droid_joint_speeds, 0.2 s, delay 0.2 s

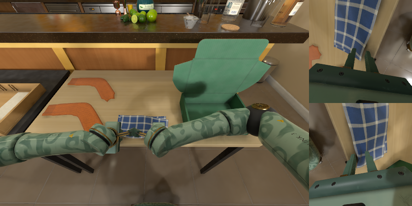R joints 76 16 -101 117 71 -114 51, 420 -16 25, 48 0 -88, 88 0 48, 26. L joints 60 45 -84 132 58 -107 29, 423 158 29, 49 0 -87, -87 0 -49, 26. Torso joints 260. Base. Head 0 49. Camera 177 0 531, 66 0 -75, 0 -100 0

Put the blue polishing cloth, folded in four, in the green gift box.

[0.39, -0.09, 0.36, 0.07, 1.20, -0.33, 0.66, 0.76, 0.57, 0.10, 0.37, -0.12, 1.28, 0.21, -1.00, 0.76, 0.000, 0.000, 0.000, 0.00, 0.00, 0.00]
